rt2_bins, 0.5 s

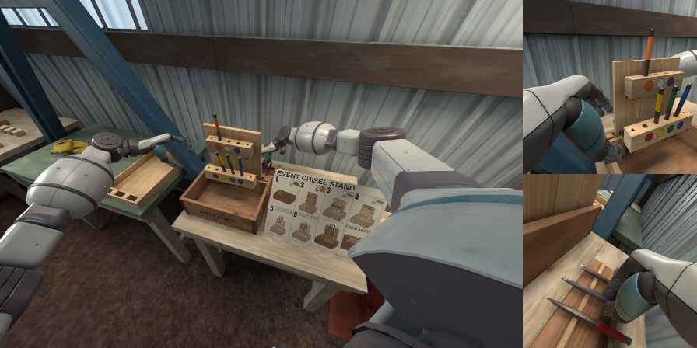R 790 -466 46, 4 7 -100, 75 65 8, 8, tips 21 44 153, 30 72 154, 6 72 155. L 810 -78 259, -30 -56 -77, -53 77 -36, 69, tips 21 -13 153, 30 -102 154, 6 -103 154. Base. Head -32 44. Camera 121 -44 735, 61 -38 -69, -53 -85 0

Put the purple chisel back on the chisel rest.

0 129 129 124 129 130 120 255 128 128 128 128 128 128 128 128 128 128 128 128 128 128 128 107 128 128 128 128 128 128 128 128 128 128 128 128 128 128
